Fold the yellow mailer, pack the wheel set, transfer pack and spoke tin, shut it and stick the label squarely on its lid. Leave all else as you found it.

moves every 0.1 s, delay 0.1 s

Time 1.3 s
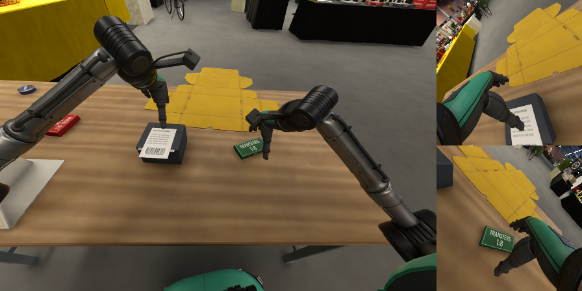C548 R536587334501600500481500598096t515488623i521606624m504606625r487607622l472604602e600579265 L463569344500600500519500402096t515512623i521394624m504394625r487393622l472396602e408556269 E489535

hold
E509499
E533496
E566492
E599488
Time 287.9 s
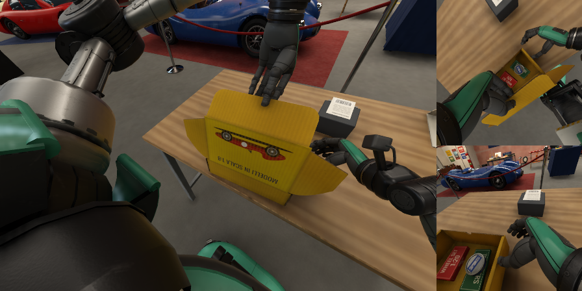C550 R558597316442570540557500582062t516508625i521586625m504585625r488587622l473588609e582593197 L521550320458567439462426445001t515465624i521449625m502449626r487449621l472451609e449516332 E538543

Rt498500499 Li500497500m499497500r500497500l500496500
Lt501507501i500490501m500488501r499489501l500490500
Lt501515501i500485501m501484501r500488501l500483500
Lt501518500i500485500m501485500r500488500l500485501
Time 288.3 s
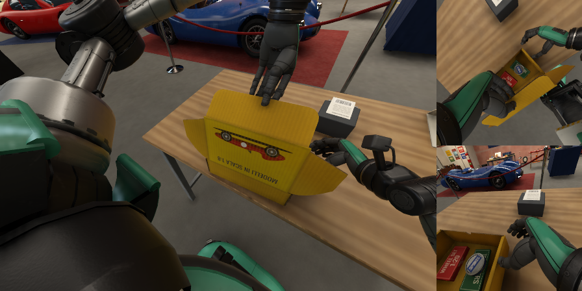C550 R558597316442570541557500582062t515508624i521586625m504585625r488587622l473588609e582593197 L521550320458567439462426445014t515470624i521442625m501441625r486441622l472443609e449516332 E538543

Lt500509500m502491500r501490499l499487500
Lt500502500l500493500
Lt499498500
L501496502502500499500m501500500r500498500l501499500
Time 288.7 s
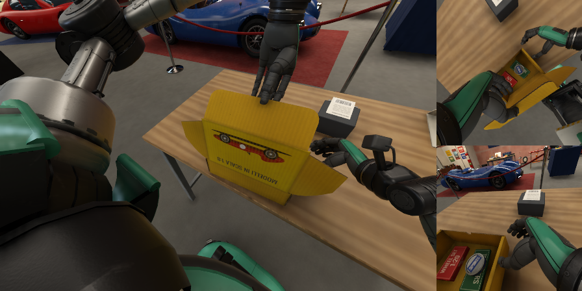C550 R558597316442570540557500582062t515508624i521586625m504585625r488587622l473588609e582593197 L521550320458567439462426445038t515482624i521429625m503429626r487429621l472427609e449516332 E538543

L504490506505500497500
Rt500500501 L506486509507500495500
L507485510507500495500t500499500
L505488507506500496500t500498500e501492498
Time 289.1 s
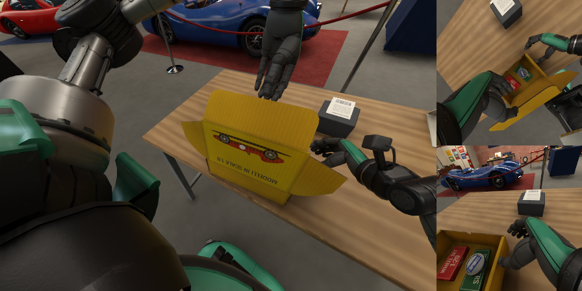C550 R558597316442570540557500582062t515508625i521586625m504585625r488587622l473588609e582593197 L523546323461573444458432440037t515481624i521429625m504429626r487428621l472427609e449514332 E538543

Lt500497500e498493498
L500499501
hold
Rt500499499
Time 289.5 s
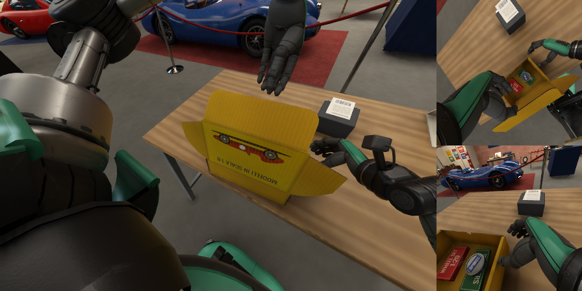C550 R558597316442570540557500582062t515509625i521586625m504585625r488587622l473588609e582593197 L524544325463577447456436437034t515478624i521429625m504429626r487428621l472427609e449512331 E538543

hold
hold
Rt499499500 L499500498
hold
hold
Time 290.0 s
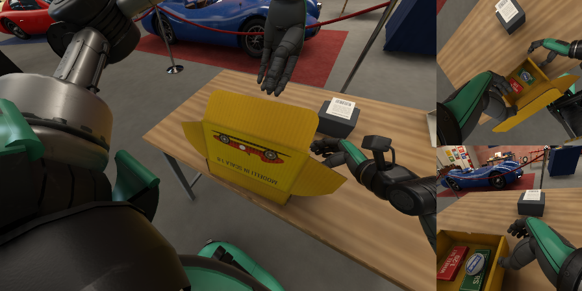C550 R558598316442570540557500582062t515508624i521586625m504585625r488587622l473588609e582593196 L524544325463577447457436437034t515478624i521429625m504429626r487428621l472427609e449512331 E538543

hold
E492498
E468493
L500500500 E435486
E405480
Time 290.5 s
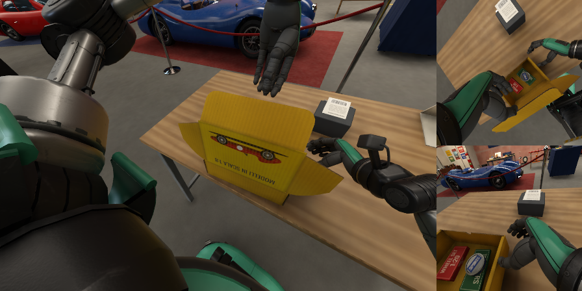C550 R555598318440570538554500584062t515508624i521586625m504585625r488587622l473588609e583593200 L521544325465577446459436435034t515478624i521429625m504429626r487428621l472427609e445512329 E536543

E390476
E394477
E418482
hold
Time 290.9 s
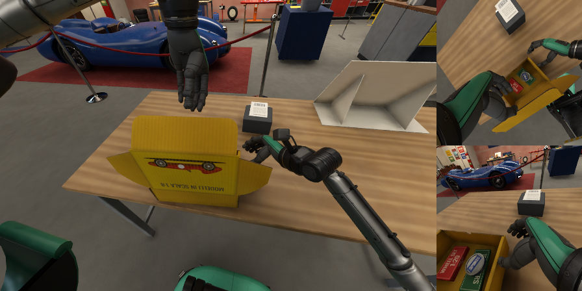C546 R513599331430570510515500599062t515508624i521586625m504585625r488587622l473588609e588594235 L479546324490577436489436424034t515478624i521429625m504429626r487428621l472427609e408514297 E511538

hold
hold
hold
hold
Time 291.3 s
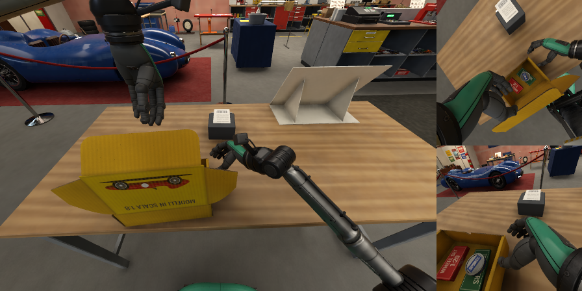C544 R496600332429570499498500600062t515508624i521586625m504585625r488587622l473588609e585595249 L464546319501577436501436424034t515478624i521429625m504429626r487428621l472427609e399514281 E502535

hold
Rt500499501
R502495497500498500500t500505500i500496500m500496500r500496500l499495500 L496497498502500500500t500503500i500497500m500497499r500497500l500497500
R509481491500493500500t500510500i500490500m500490500r500491500l499490500 L488492492508498500500
R519470490501491500500t500510500i500489500m500490500r500489500l500490500 L480487486512496500500m500498500r500498500
R532468496t500507500i500496500m500498500r500493500l500495500 L477485483514496501500
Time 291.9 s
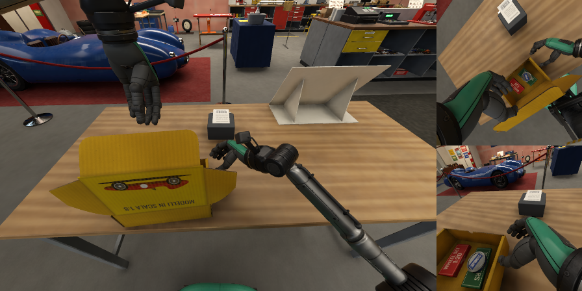C544 R499594329429570494492500600049t515515625i521579626m504578625r488580622l472580609e591591250 L460544317502581442503442419039t515480624i521427625m504426625r487426621l472424609e393514274 E502535

R542471503500498498500t500499500i500499500m500499500r500499500l500499500 L478482484514496501500
R544471507499500493500t500500499i500499500r500499500l500499500 L480477486513496501500
R539469509500501489500t501515497i500490498m500494499 L483471489510497501500
R532471510500502485500t500501500i500498500m500499500 L490464493506498501500
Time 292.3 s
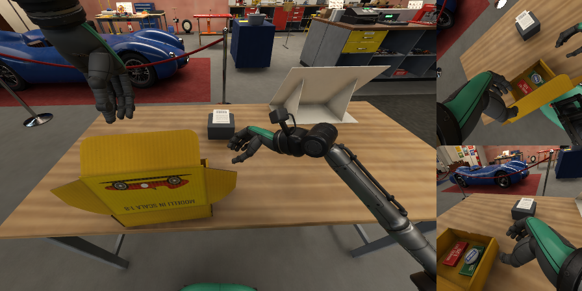C544 R516582331435575493490501599042t515518624i521575625m504576625r488576622l473577609e601582253 L451536311504591460509460409039t515480624i521426625m504426625r487425621l472424609e385514264 E502535

R527473510500502482500t500498500m500499500 L496466497
R525473510500502481500t499494501 L500481500
R524474509501502481500
R523474509501502481500
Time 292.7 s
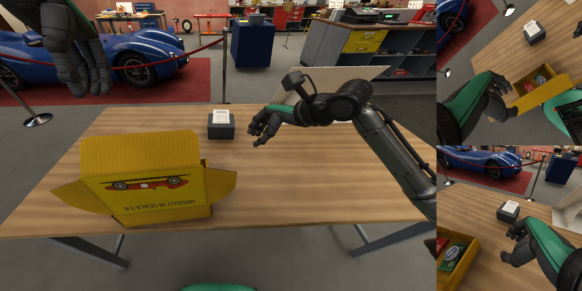C544 R529570335456590495493503600039t515520624i521573626m504574625r488575622l473576609e603571263 L449525310504593463511463408039t515480624i521426625m504426625r487425621l472424609e386511265 E502535

R523474509500502482500
R523474509500503482500
R524475510501503481500
R524475510501502481500
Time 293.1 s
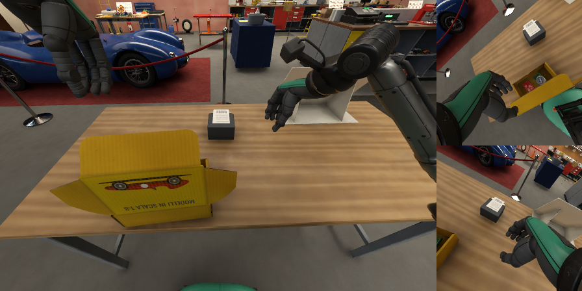C544 R539561338478598496497503600039t515520624i521573626m504574625r488575622l473576609e603563271 L449525310504593463511463408039t515480624i521426625m504426625r487425621l472424609e386511265 E502535

R520478508500502484500
R510488504
R502497501500500498500
hold
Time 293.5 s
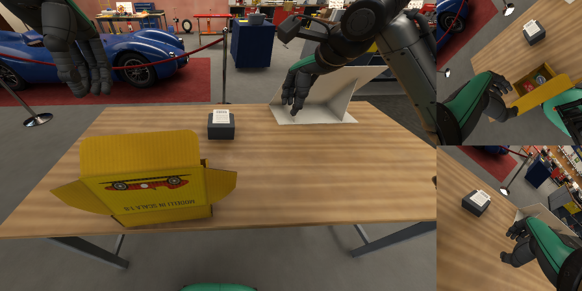C544 R548553342499600497501503600039t515520624i521573626m504574625r488575622l473576609e601554276 L449525310504593463511462408039t515480624i521426625m504426625r487425621l472424609e386511265 E502535

hold
B498501501
B492504504
B482509508
B471515513
